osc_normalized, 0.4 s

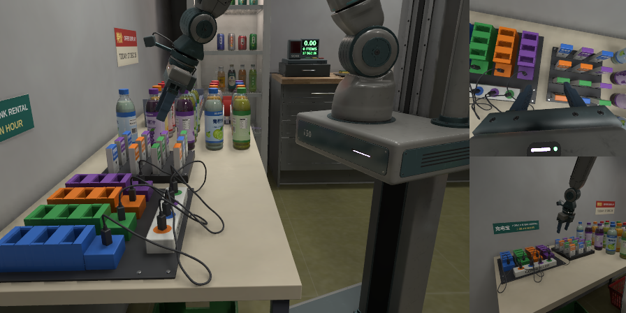R 526 -188 201, 40 -20 -89, -18 -97 13, 64. Base. Camera 707 685 357, -38 -87 -30, -92 40 0

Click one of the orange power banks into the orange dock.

[-0.231, -0.239, -0.387, 0.197, 0.057, -0.265, -0.17, 0.000, 0.000, 0.000]
